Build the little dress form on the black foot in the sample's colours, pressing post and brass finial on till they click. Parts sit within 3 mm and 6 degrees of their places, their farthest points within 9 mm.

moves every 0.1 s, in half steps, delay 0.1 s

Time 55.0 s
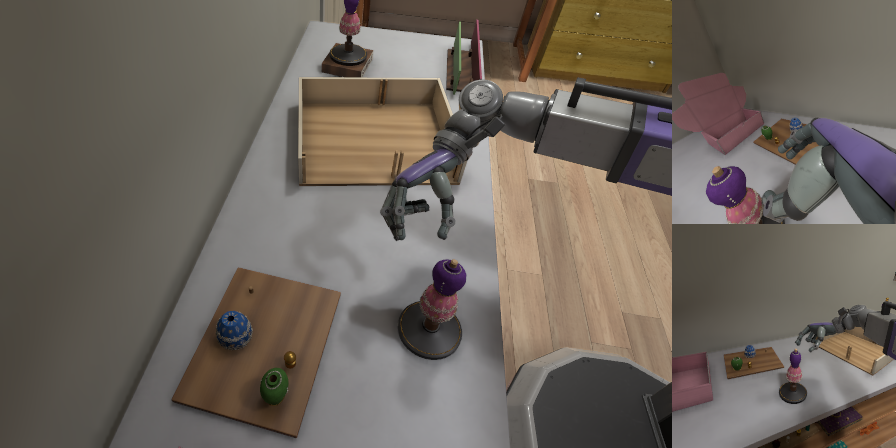C549 R534642369507566425400500490047t515515622i524577623m506577623r492531578l482532570e578611401

R405548451502488501500t500506500i500495500m500495500
R405548448502488501500t500505500i500496500m500496500
R406548446502490501500t500495500i500499500m500499500
R406548444502490501500t500502499i500496500m500495499r500499498l501500499
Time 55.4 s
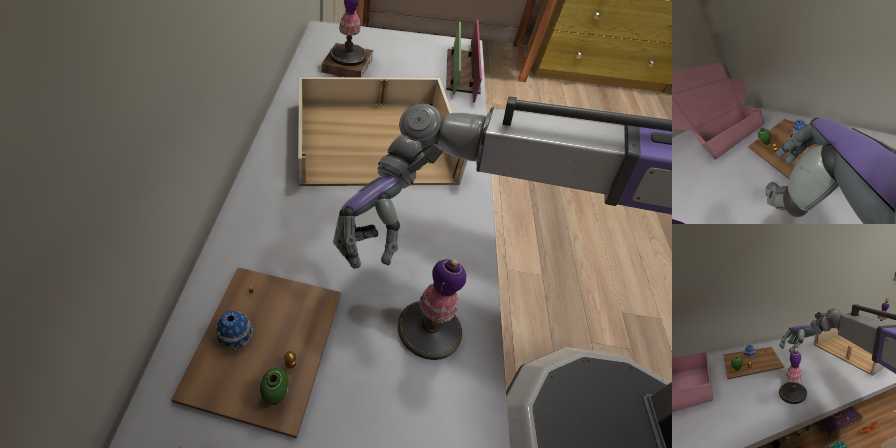C549 R517651362513566426402500483033t515523622i524571623m506571623r492531578l482532570e561617397

R406548444500490500500t500502500i500499500m500499500r500500499l501500500
R409546446500490500500t500502500
R412544449502490501500t500506499i500498499m500498499r500500499l501500500
R427536456502492501500t500501500i500501500m500501500r499500500l500500501
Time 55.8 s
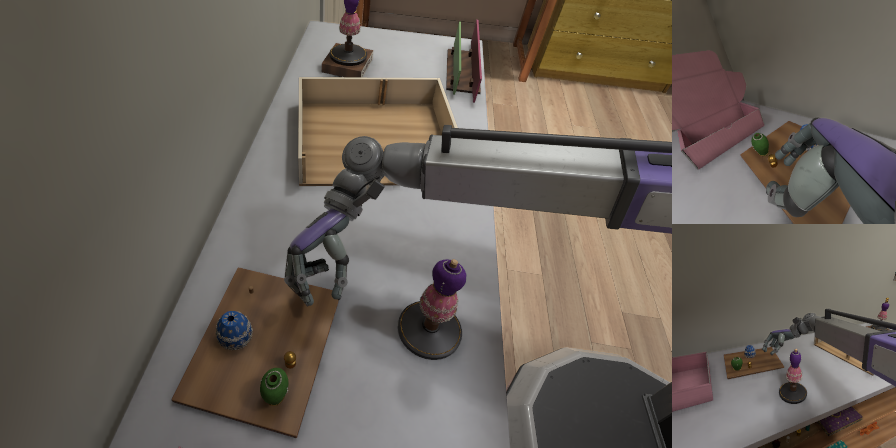C549 R496662349520566428403500474030t515523622i524569623m506569623r492531578l482532570e534628388

R445528466t500501500i500499500m500499500
R467516480500498500500t500504499i500498500m500498500r500499498l500500499
R487506491t500501500i500501500m500501500r501500500l500501501
hold
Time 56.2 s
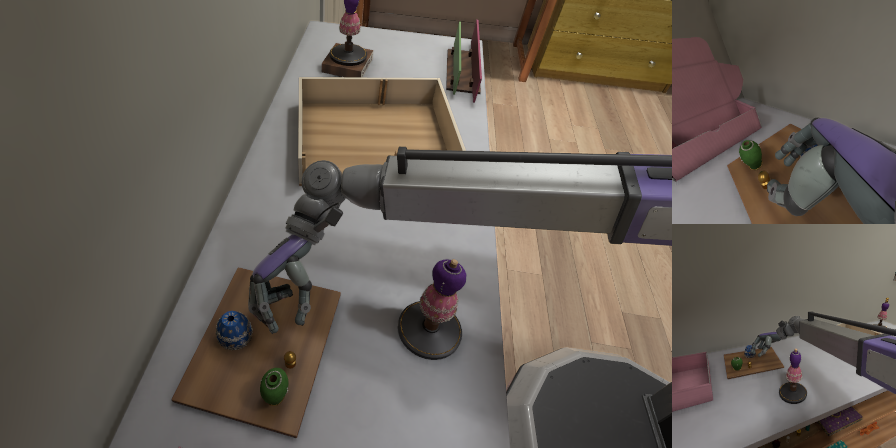C549 R486667343523567429405500470025t515527621i524567623m506567622r491531578l482532570e524632384

hold
Rr499500500
hold
hold
R503496500l501500500
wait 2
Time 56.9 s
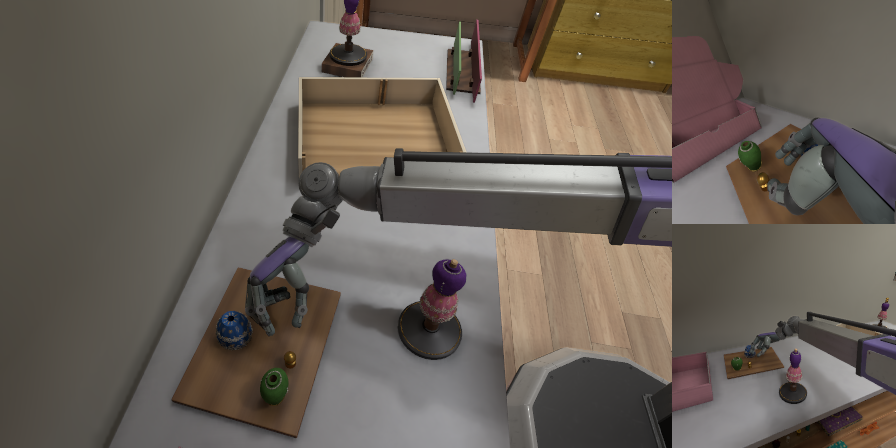C549 R486667343522567429404500470028t515526622i524569623m506569623r491531578l482532571e525631384

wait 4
R505508491
R508518481
R512530471
R513536466t500501500i500499500m500499500
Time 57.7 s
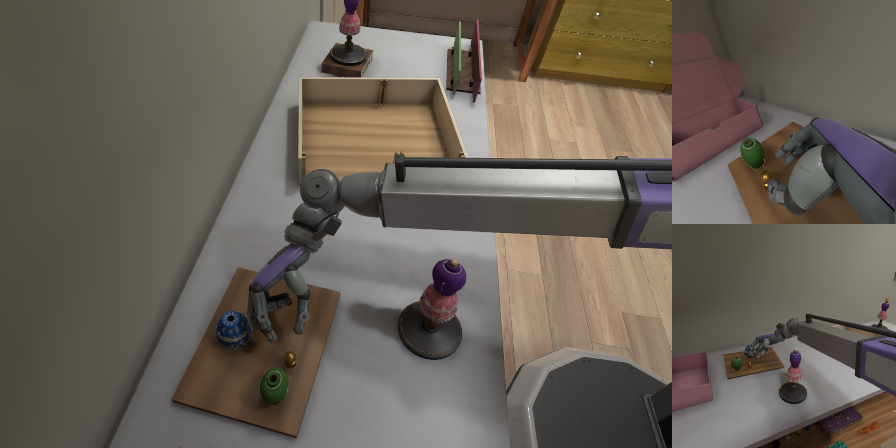C549 R487670341522567429404500470028t515526622i524569623m506569623r491531578l482532571e525633382

R512534468t500504500i500496500m500496500
R509526474t500508500i500492500m500492500
R506512487t500510500i500490499m500490500
Rt500501500i500499500m500499500r500500499
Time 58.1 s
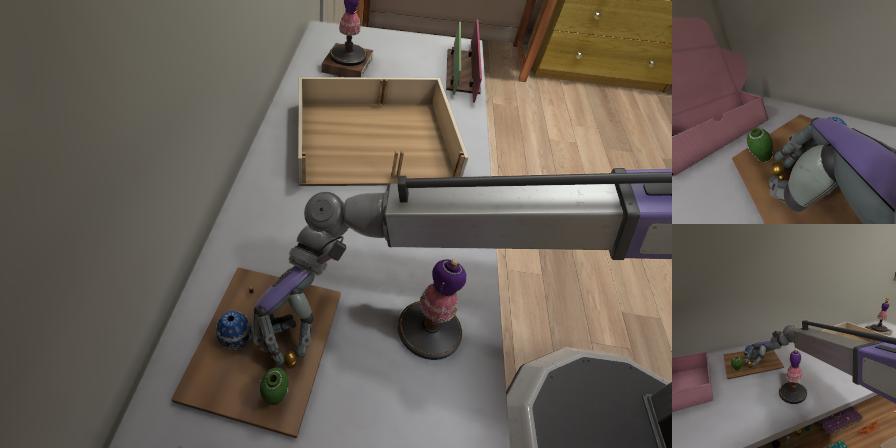C549 R489676334522567429404500470015t515532622i524563623m506562623r491531578l482532571e527640376

Rt500502499i499500500m500501500r500499496l501499497
Rt500505498i499499500m500499499
Ri500496499r500499496l502499496
Rr500499496l502500497
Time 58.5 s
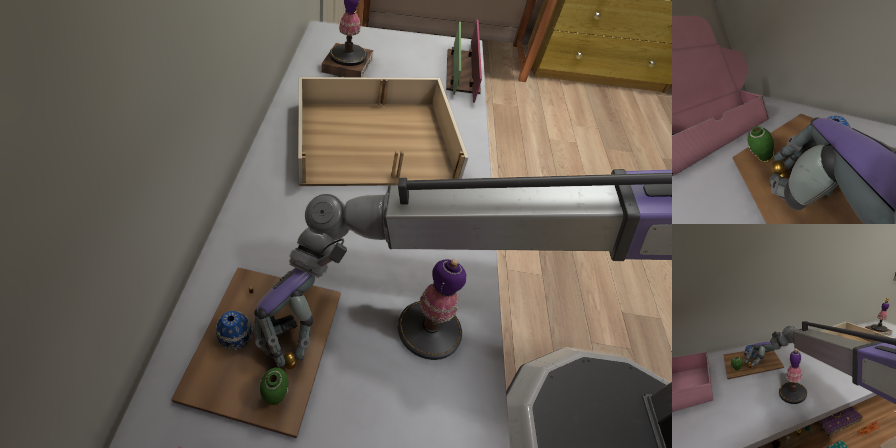C549 R489677334522567429404500470015t515533621i523564623m506563623r491531575l482531568e527640376

Rr500499496l501500497
R503498500r500499496
Rt501504499r500500497
hold
R502498501
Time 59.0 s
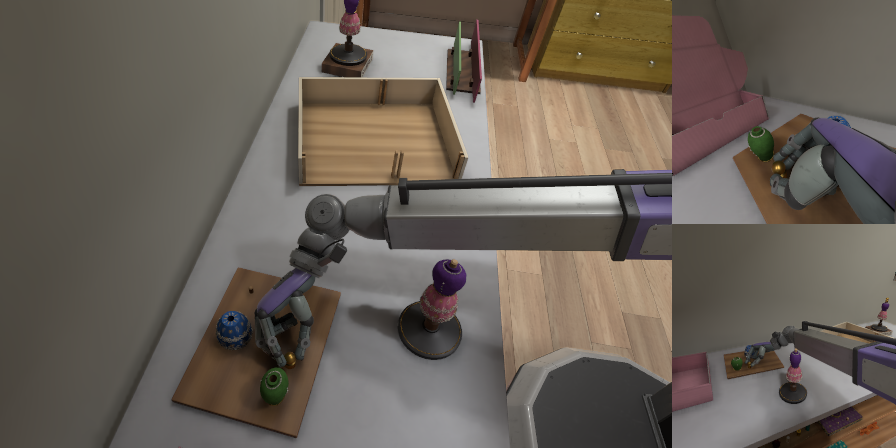C549 R489677334522567429404500470014t515533621i524563623m506562623r491530571l482531564e528640376

hold
hold
R502482501
R506464502
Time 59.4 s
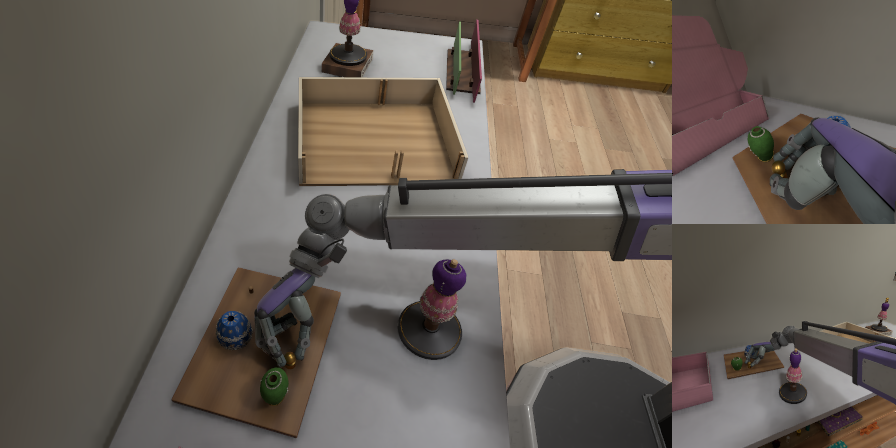C549 R489677334522567429404500470014t515533622i524563623m506562622r492530571l482531564e527640376

R519440508502502501500
R537428516
R559424527500504503500
R574430534499506502500
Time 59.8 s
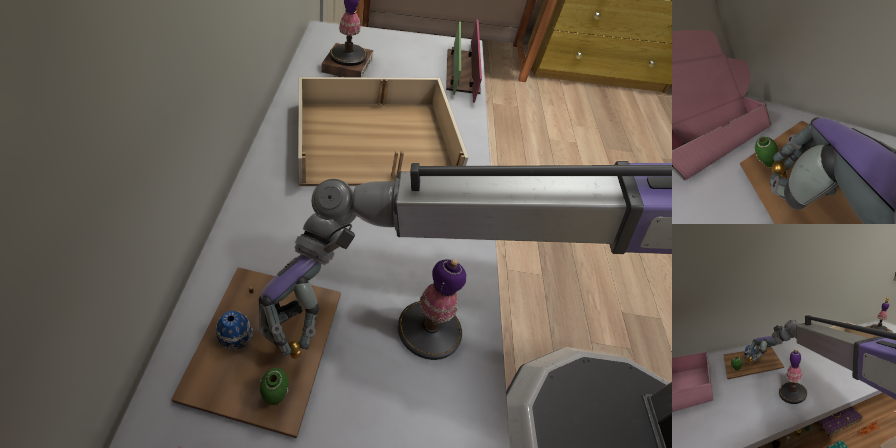C549 R492667336521567429404500471014t515533621i524562623m506562622r492530571l482531564e532631377

R583432539499508502500
R584432540499508502500
R584434540502506501500
R583434539502506501500
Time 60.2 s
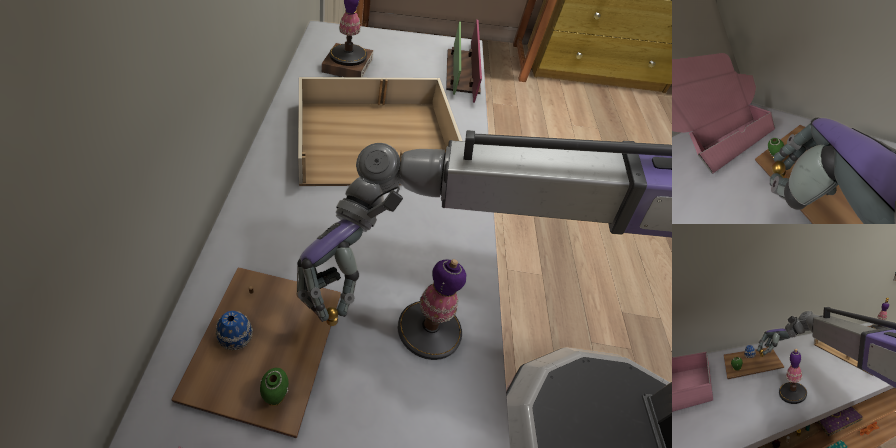C549 R509651344516567428403498477014t515533621i524562623m506562622r492530571l482531564e554616383

R584434537502506501500
R583434539499506502500
R583434539499506502500
R581436538499506502500
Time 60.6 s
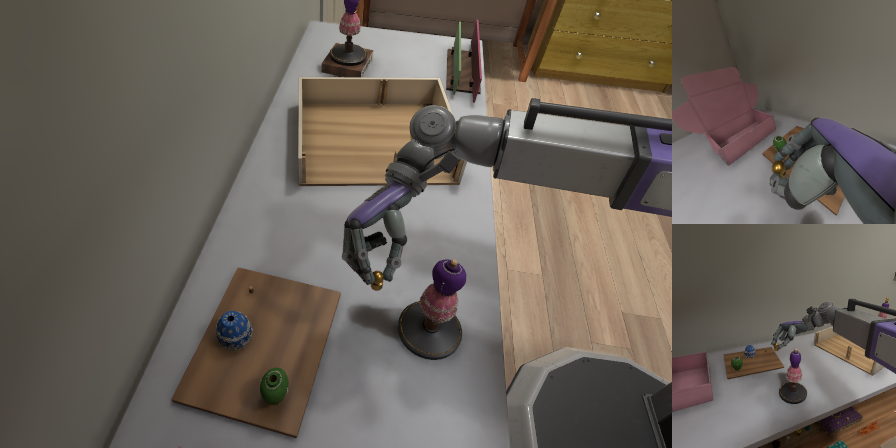C549 R523640351512568428402497482014t515533621i524562623m506562622r492530571l482531564e568608387

R579438536502506501500
R572444533502504501500
R556454527500504500500
R537468518
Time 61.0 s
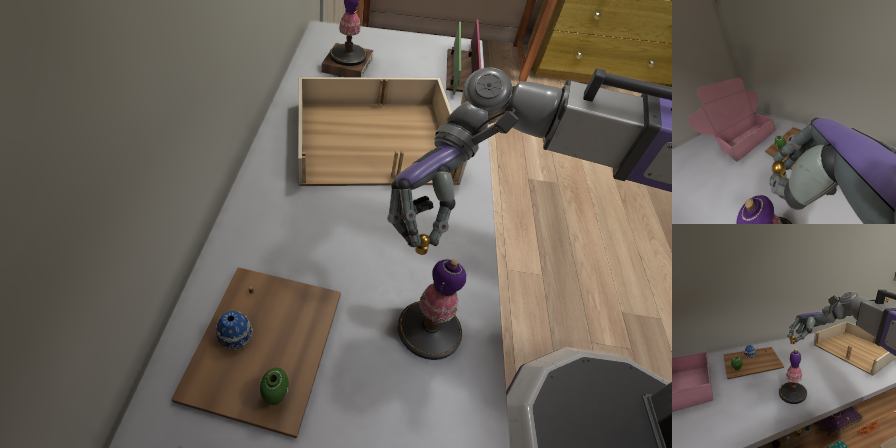C549 R540627359507569428401496487014t515533621i524562623m506562622r492530571l482531564e588596391

R519484511
hold
R502498501
hold
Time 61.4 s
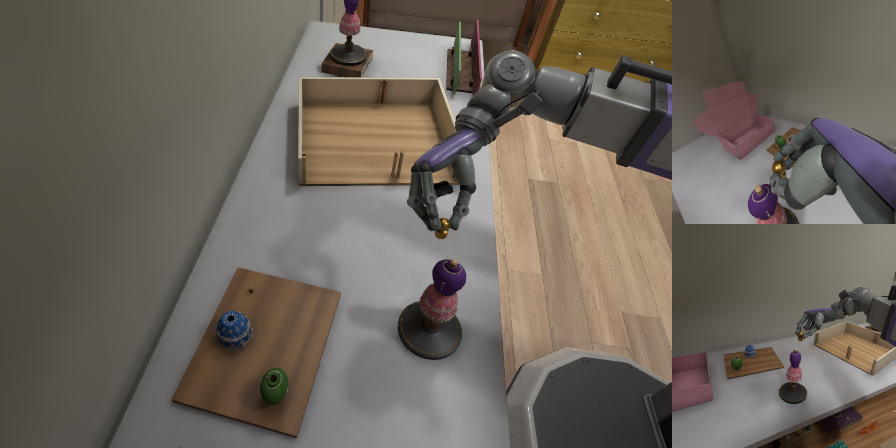C549 R544624361507569428401496487014t515533621i524562623m506562622r492530571l482531564e590594392

hold
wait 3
R506498492502500501500
R513498482
R520498467503500503500
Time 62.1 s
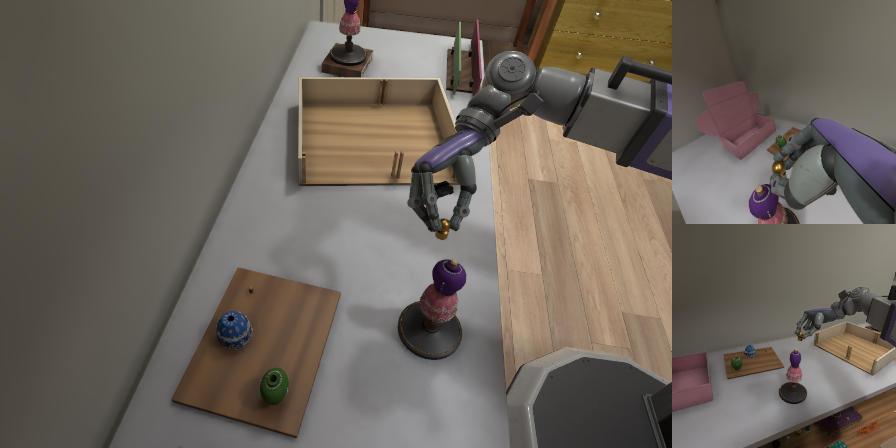C549 R544624360507569428401496487014t515533621i524562623m506562622r492530571l482531564e590594392

R522500461
R520504467
R515508479502500501500
R509512489
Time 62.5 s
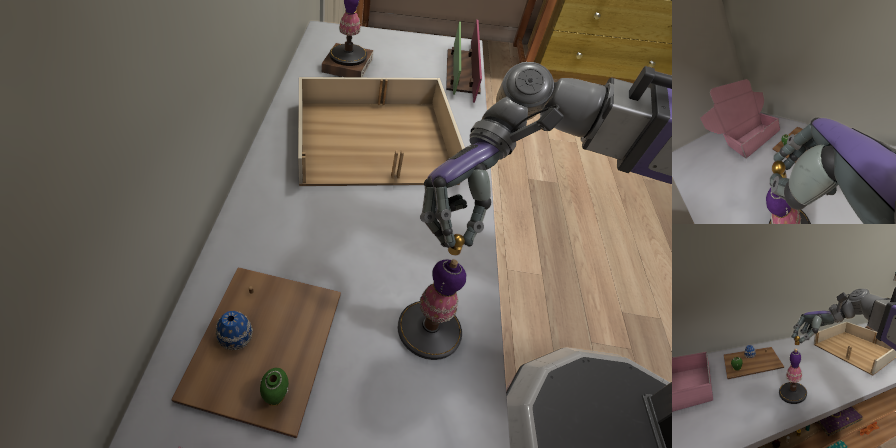C549 R548625353506570429401495487014t515533621i524562623m506562622r492530571l482531564e596595385

R504514495
R500516500
R500516500
R502514501
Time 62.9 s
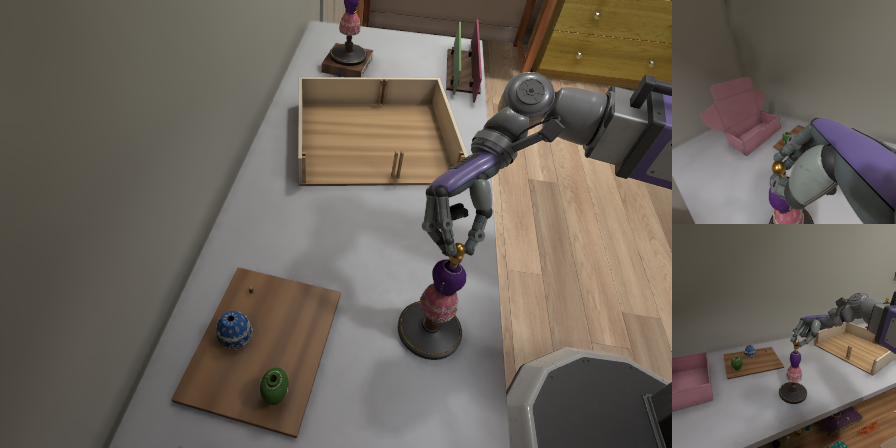C549 R548628352506570429401495487014t515533621i524562623m506562622r492530571l482531564e596597384

R502510501
hold
hold
hold
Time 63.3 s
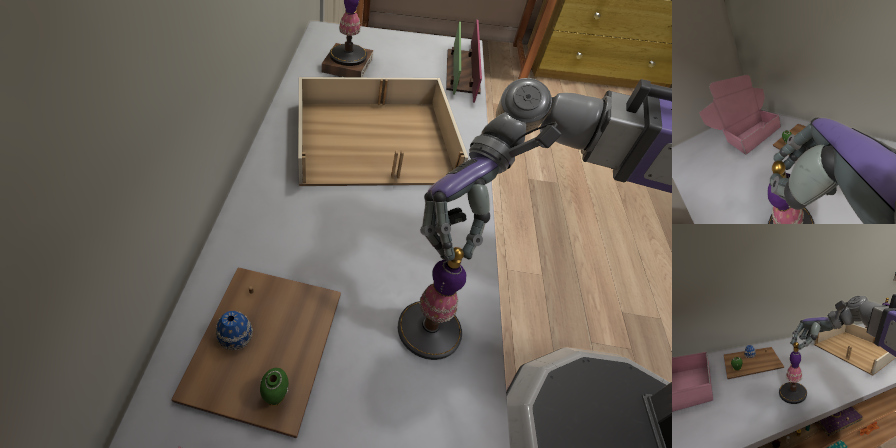C549 R548630352506570429401495487014t515533621i524562623m506562622r492530571l482531564e596599384

R502500501
R502502501t501503500i499498500l501500500
R502504501t500501500i500499500m500499500r500500499
Rt500499500i500500499m500501500r500500501l500500501
Ri500501500r500500501l500500501
Rt500499500m500502500r500500499
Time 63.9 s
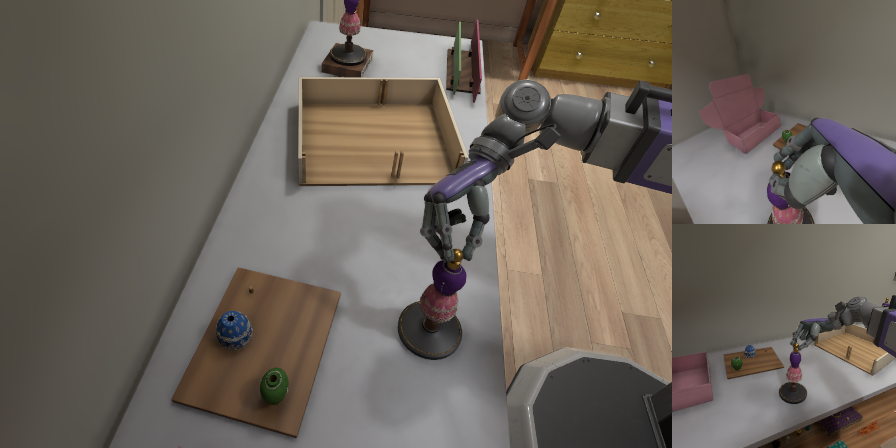C549 R548631352506570429401495487015t515533622i524563623m506562623r492530571l482531564e596599384

Rt500499500i500502500r500500499
Rt500497500i500503500m500503500
Rt500497500m500503500r500500501
Rt500497500r500501503l500501502
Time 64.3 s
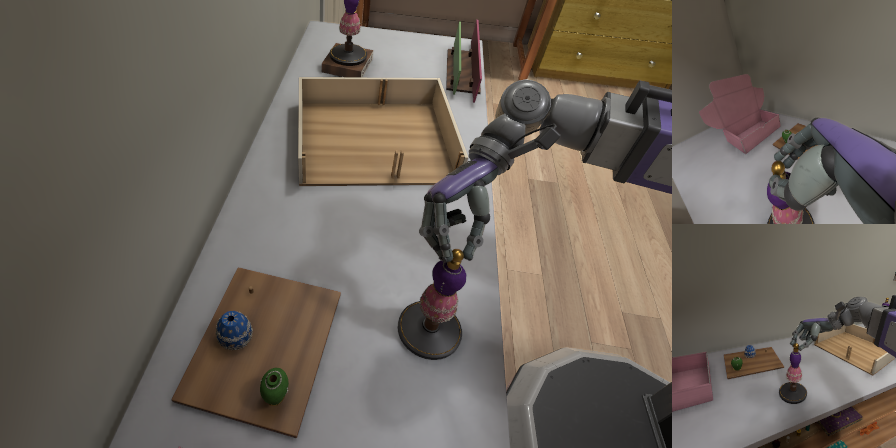C549 R548631352506570429401495487020t515530622i524566623m506565623r492530572l482531564e596599384

Rl500500504
R503496500502502501500m500501500r500501503l500500504
R501492498507502501500t500499500r500501503l500501504
R501484498514502499500
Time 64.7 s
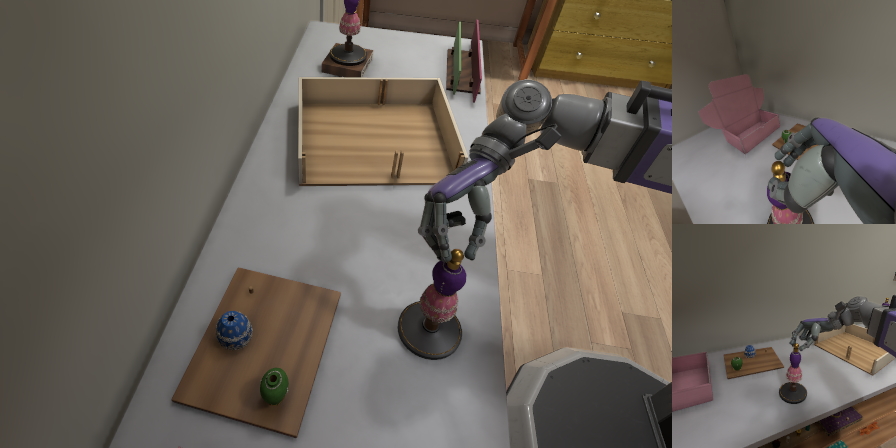C549 R549630352505572431401495488024t515528622i524567623m506567623r492531576l482531568e596598384

R501474498521504500500r500500502
R500470497527504499500l501501501
R497468495533504499500
R490474494533504499500
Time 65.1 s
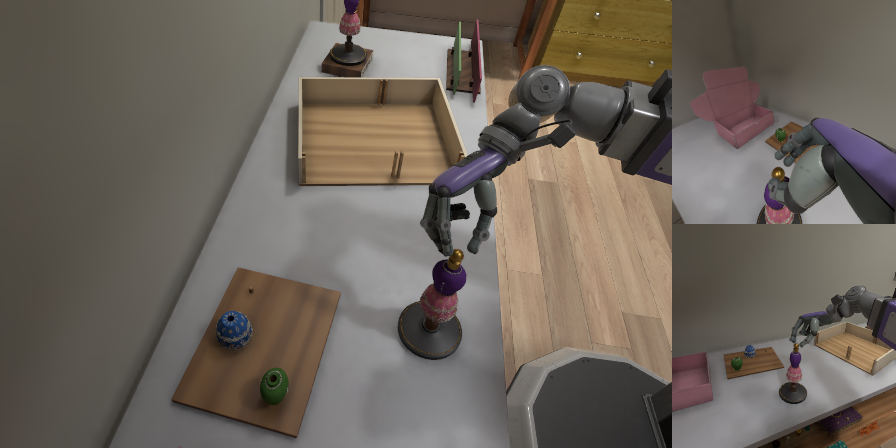C549 R548626352504581442401498489024t515528622i524567623m506568623r492531578l482532570e597592380

R482480493531504500500l500500501
R477490493526504501500
R480496493520504501500
R487500497513502500500
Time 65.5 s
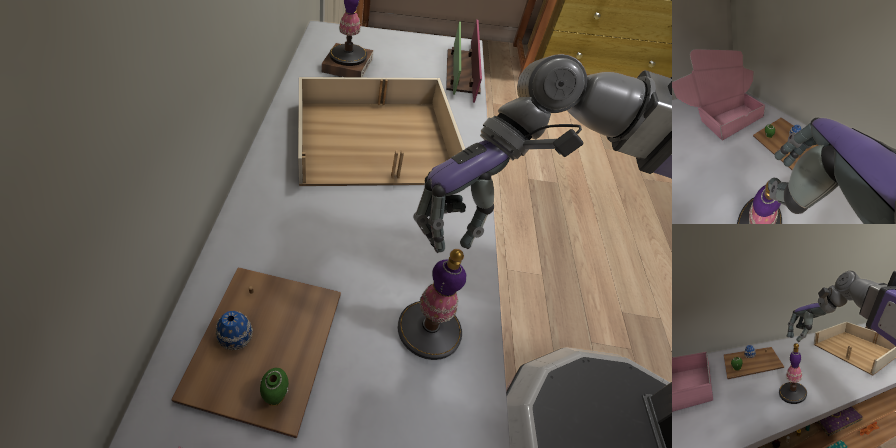C549 R544623351503592460400500492024t515528622i524567623m506568623r492531579l482532570e594583370

R496502499
R500508500
R503518500
R502522501
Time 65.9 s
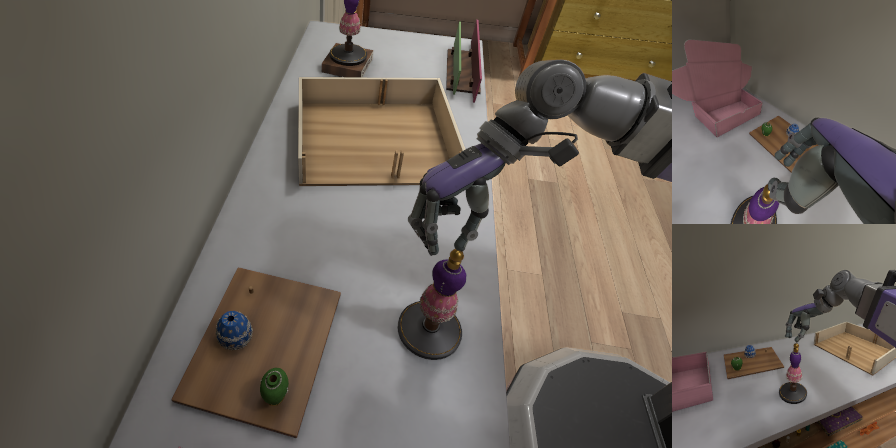C549 R543625351503593463400500492024t515528622i524567623m506568623r492531579l482532570e593584369

R502522501
R500526500
R497528497
R495528496t495496503
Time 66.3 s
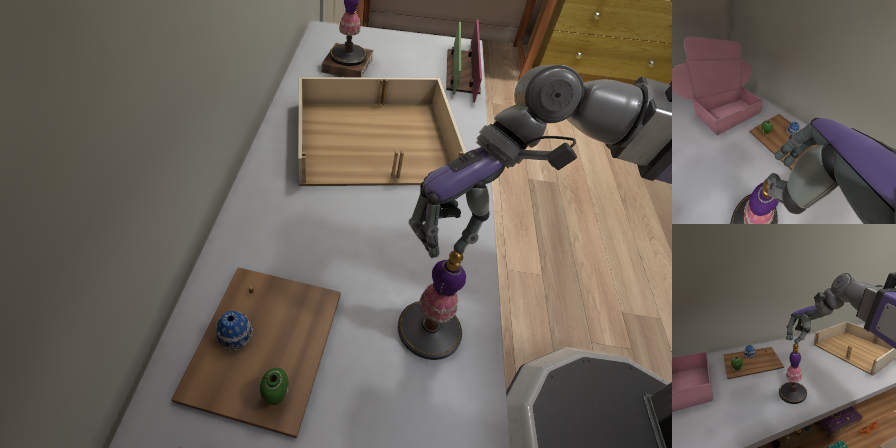C549 R544626352503593463400500492021t520531619i524567623m506568623r492531579l482532570e593585370

Rt493495504
Rt491494504
R497526495t489492504
Rt488491504
R495524493t487490504
R494516492t486489505
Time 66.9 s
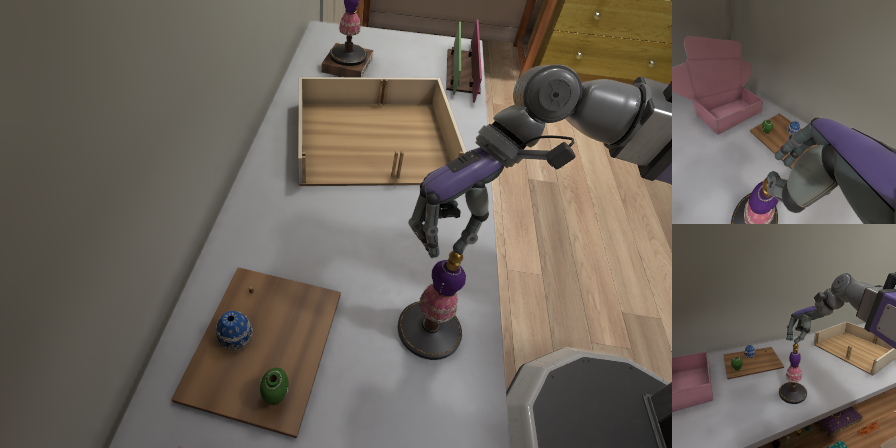C549 R544627352504593462400501492020t520532619i524567623m506568623r492531579l482532570e593585370

R493504489t485489504
R493496489t485489503
R498488490
R514488499
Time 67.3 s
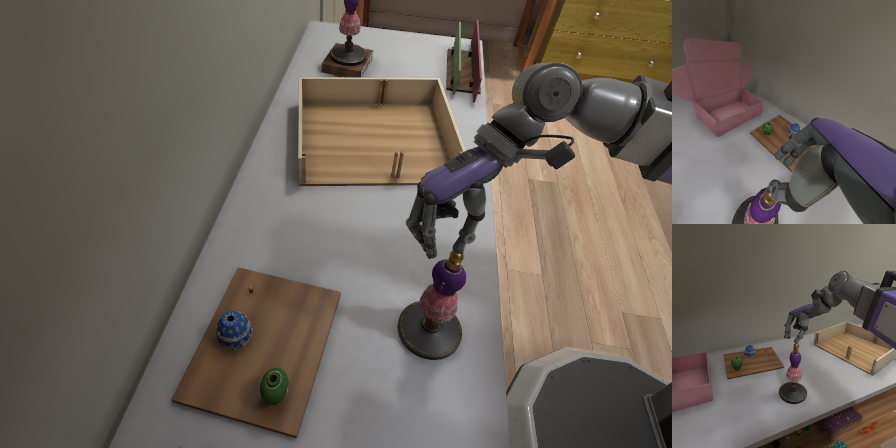C549 R542625350504593463400501492027t511526623i524567623m506568623r492531579l482532570e592584369

R532490506t497497500
R535506509t507505499
R525522508498500499500t510513498i499499500m500499500
R510522506t508514498i499496500m500496500
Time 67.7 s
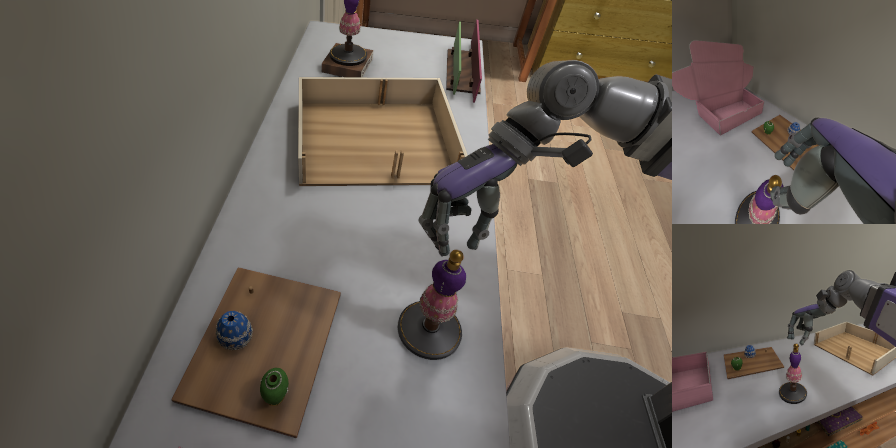C549 R548626351503593463400500492026t511526623i524567623m506567623r492531579l482532570e598584369

Rt504509499m500496500
Rt502505500i500495500m500496501
Rt501503500i500495499m500496500
Rt500503500m500495500
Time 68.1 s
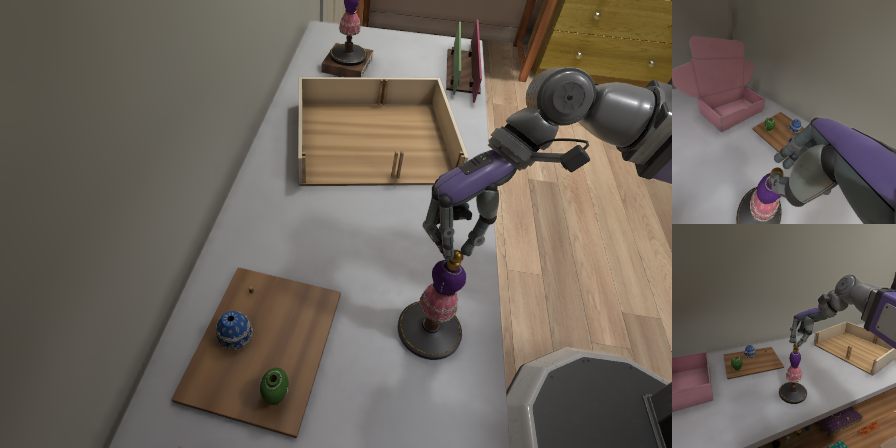C549 R548627351504593462400501492012t515535622i523562623m506563623r492531579l482532570e598585369

Rm500495500
hold
Rt500499500
R502500501500494500500t500494500i500504501m500506500
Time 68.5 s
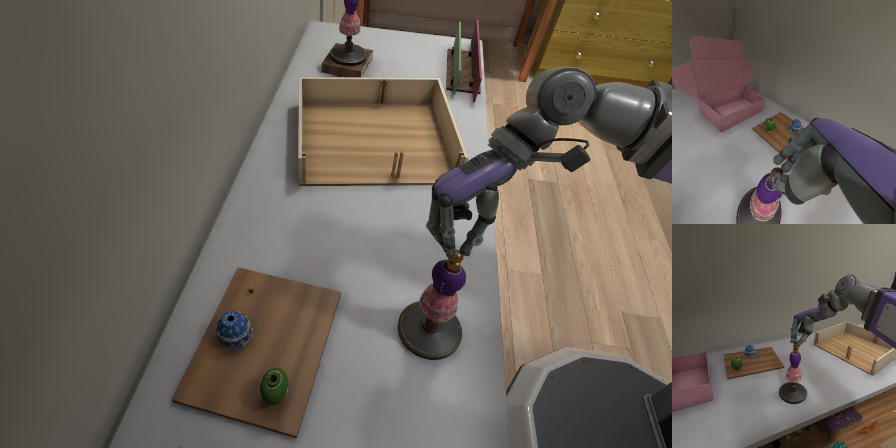C549 R548627351504593462400501492006t515537622i523559622m506557623r492531579l482532570e598585369

R502500501500482503500t500490499i500508501m500510500
R503500500500476503500i500508501
R501500498500476503500t500496500i500505500
R501504498500482500500
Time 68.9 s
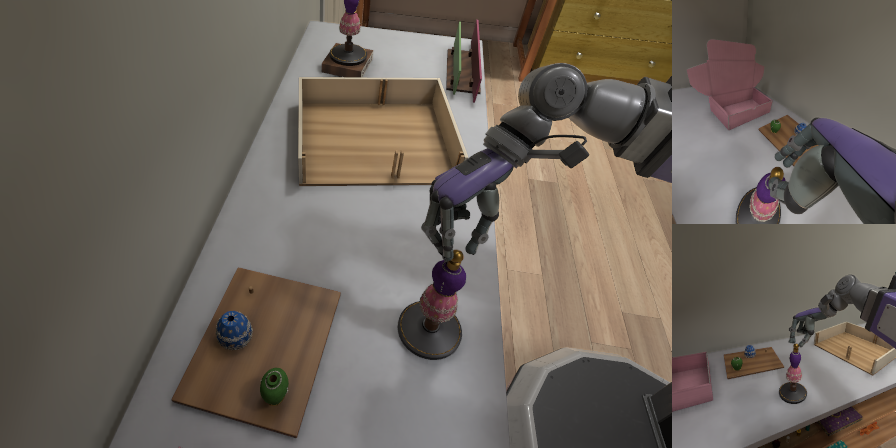C549 R548627351507593463402499479024t515528622i523567623m506567623r492531579l482532570e595586372

R502510501
R502516501
R502518501
R502516501t500504500i500497500m500496500
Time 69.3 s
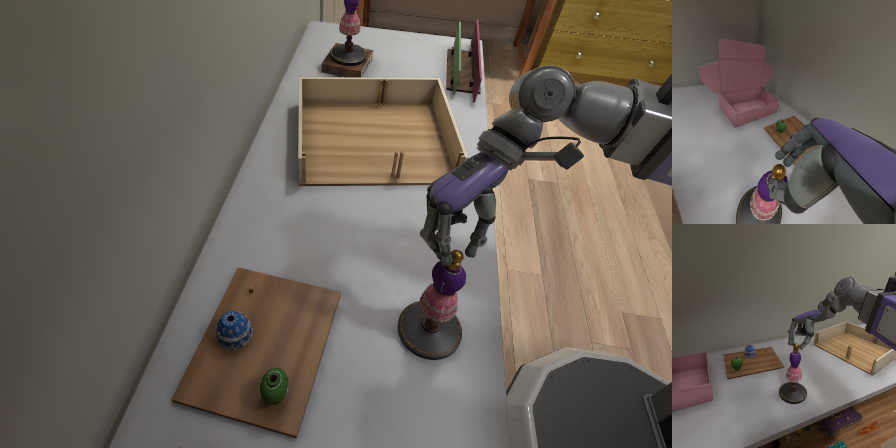C549 R548630351509593464403500475025t515528622i523568623m506567623r492531579l482532570e594587373

R502510501t500506500i500495500m500494500
Rm500494500
Rt500505500i500495500m500494500
Rt500500499i500495499m500497500
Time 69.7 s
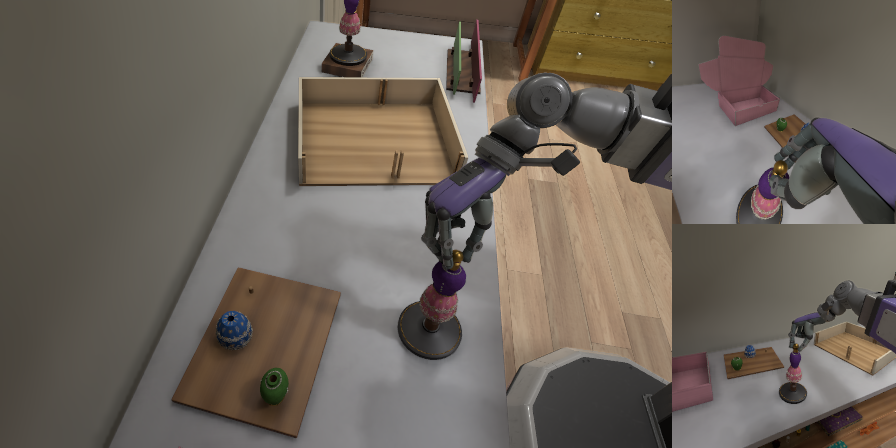C549 R548632351509593464403500475015t515532622i523563623m506562623r492531579l482532570e594589373

Rt500500499i500495499m500499499
Rt501505498i500499500m500496498r500500499
Rt501511497i500498500m500494498r500499496l501499497
Rt501512497i499497499
Rt501510497m499494498r500499496l502499496
Ri499496499r500499496l502500496
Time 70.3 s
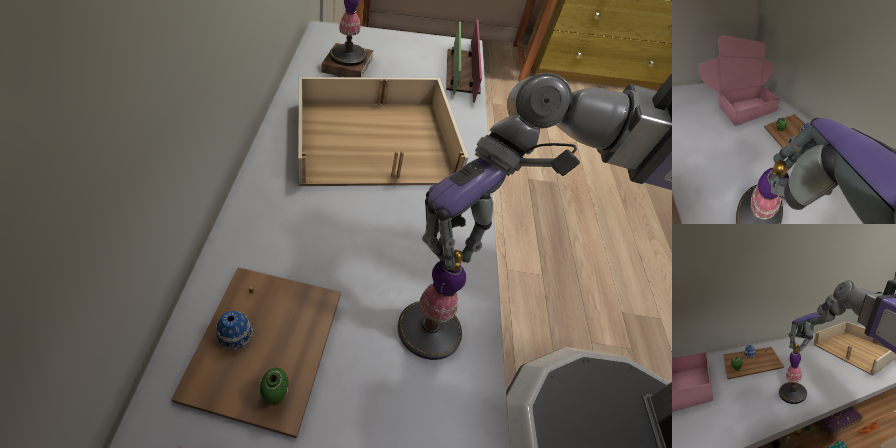C549 R548632351509593464403500475013t515533622i524561623m507560624r492531576l482532568e594589373

Rr500499496l502500496
Rr500499496l501499496
Rr500499496l500499496
R502496501r500499496l500499496
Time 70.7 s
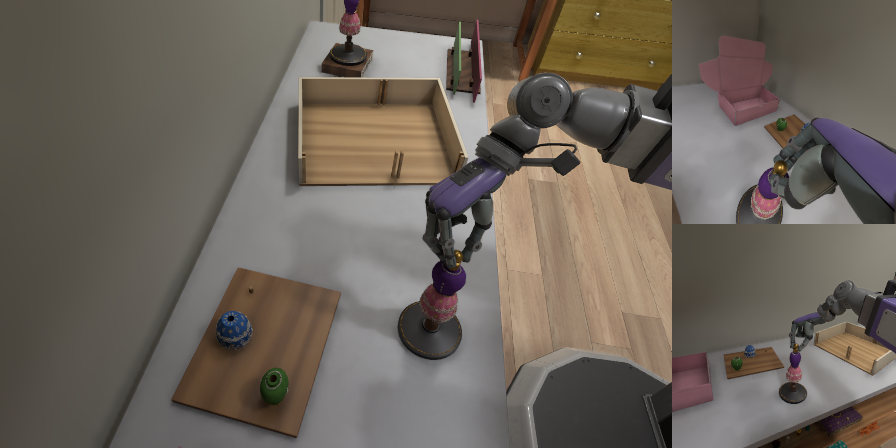C549 R548632351509593464403500475011t515533622i523559622m506560624r492529571l484531562e594589373

R502494501r500499496
Rr500499496l500500498
hold
Rr500500497l500501499
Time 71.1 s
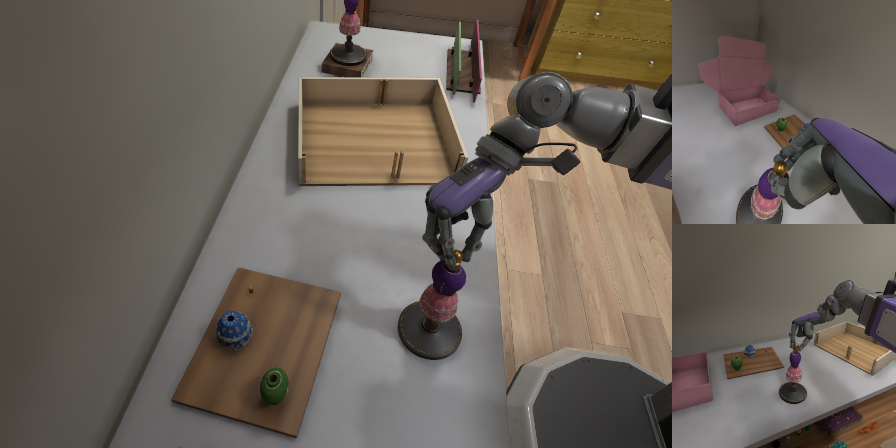C549 R548631351509593464403500475012t515533622i523560622m506560624r492528567l483530558e594589373

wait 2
R503498500t500505499i500498500m500497499
Rt499500500i500501500m500501500r500500501
Rt500499500
R502500501i500501500m500501500
Rt500499500m500501500l500499500
Ri500501500m500501500
Rt500495499i500509500m500505499l500500501
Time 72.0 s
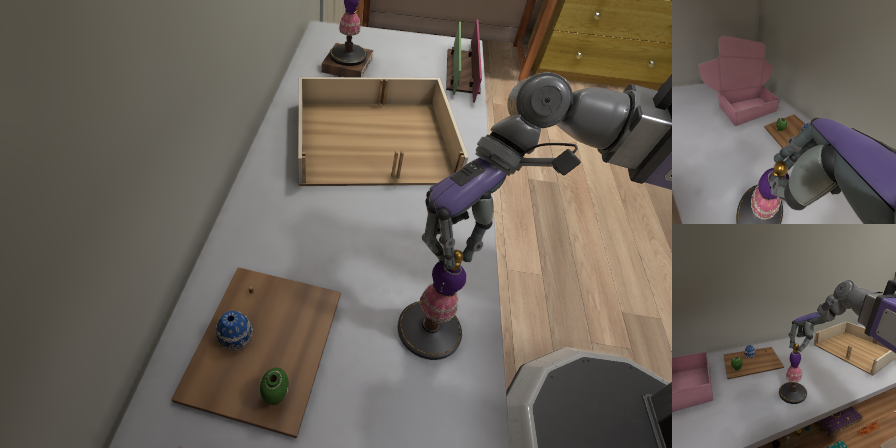C549 R548631351509593464403500475016t515531622i524562623m506562624r492528566l483530557e594589373

Rt500494499i500510499m500508499r500500503l500500503
Rt500496500i500506500r499503506l500501508
Ri500501500m500503500r499502506l500501506
R500492506i500498500r499501506
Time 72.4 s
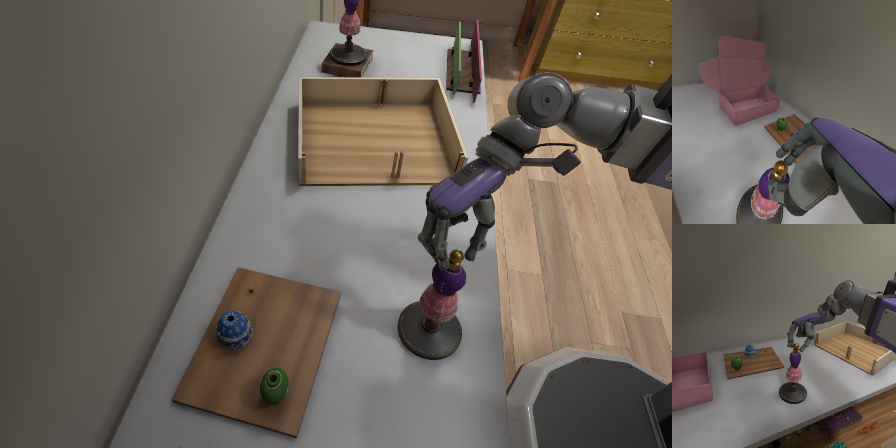C549 R548631351509593464403500475029t514526622i524571623m506570623r492530571l483531562e594589373

R497480516r500500504l500500505
R494466532498500499500t501496500i500503500m500503500r500501504l500501506
R488452548494500498500t501493500i500507500m500507500l500501502
R486448556484500497500t500490500i500510500m500510500l500501502
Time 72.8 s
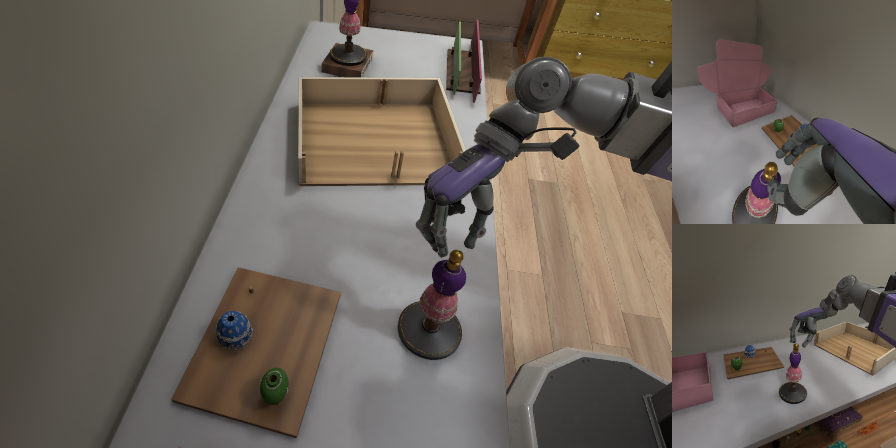C549 R547626356510592462403500475036t515522622i524573623m506573623r491531578l482532568e592584378

R486452559475500495500t500489500i500511500m500511500l500501502
R490460555470500492500t500491500i500509500m500509500
R490466549468500491500
R492472540472500492500
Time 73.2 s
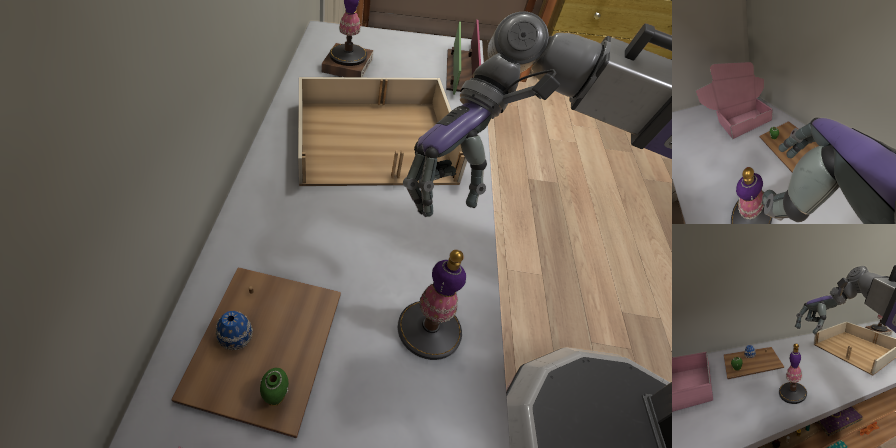C549 R545617365513584448403500475057t515512622i524584623m506584623r491531578l482532569e588581390

R492480530480500496500l500500501
R497486519488500498500
hold
R502496501498500499500
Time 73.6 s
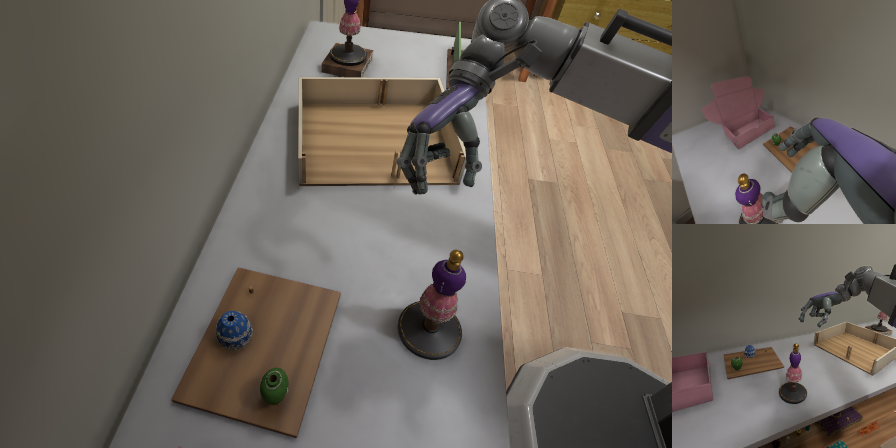C549 R543614370516577438403499475059t515511622i524585623m506585623r491531578l482532570e584581400

hold
hold
R502500501
hold
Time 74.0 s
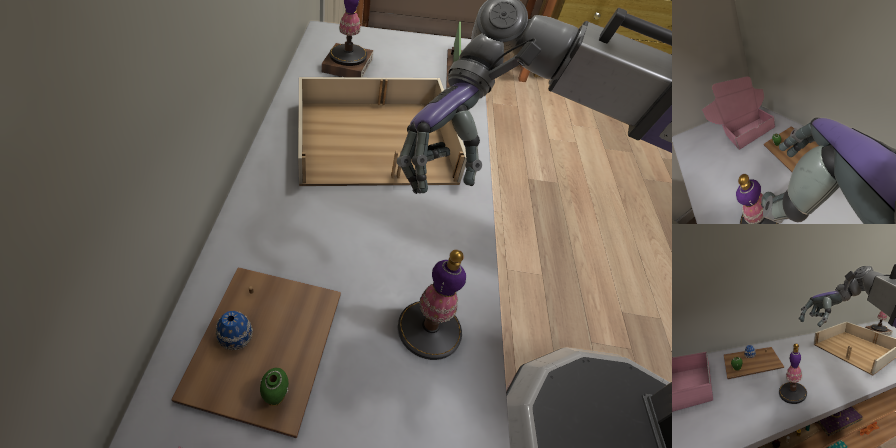C549 R543613370516577438403500475059t515511622i524585623m506585623r491531578l482532570e584581400

hold
R500500500
hold
hold
